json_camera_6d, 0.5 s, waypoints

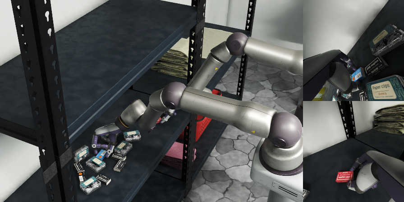R 45 82 2025, -62 76 19, -24 -42 87, 6, tips 16 29 137, 24 73 139, 5 32 79, -11 28 70. L -213 219 1809, -20 96 19, 97 22 -11, 15, tips 17 -25 137, 25 -76 138, 6 -36 99, -11 -30 88. Camera 1811, 0 -83 -56
{"right": {"position": [0.045, 0.082, 2.025], "rotation": [-0.743, -0.497, -0.449, -0.243, -0.424, 0.872], "gripper": 0.006, "thumb": [0.016, 0.029, 0.137], "index": [0.024, 0.073, 0.139], "middle": [0.005, 0.032, 0.079], "ring": [-0.011, 0.028, 0.070]}, "left": {"position": [-0.213, 0.219, 1.809], "rotation": [0.152, -0.161, 0.975, 0.968, 0.222, -0.115], "gripper": 0.015, "thumb": [0.017, -0.025, 0.137], "index": [0.025, -0.076, 0.138], "middle": [0.006, -0.036, 0.099], "ring": [-0.011, -0.030, 0.088]}}

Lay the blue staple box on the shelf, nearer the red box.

{"right": {"position": [0.045, 0.083, 2.025], "rotation": [-0.743, -0.497, -0.449, -0.243, -0.424, 0.872], "gripper": 0.020, "thumb": [0.017, 0.021, 0.136], "index": [0.025, 0.083, 0.138], "middle": [0.005, 0.034, 0.089], "ring": [-0.011, 0.029, 0.080]}, "left": {"position": [-0.213, 0.219, 1.809], "rotation": [0.152, -0.161, 0.975, 0.968, 0.223, -0.114], "gripper": 0.007, "thumb": [0.017, -0.029, 0.137], "index": [0.024, -0.070, 0.138], "middle": [0.005, -0.036, 0.098], "ring": [-0.011, -0.030, 0.088]}}
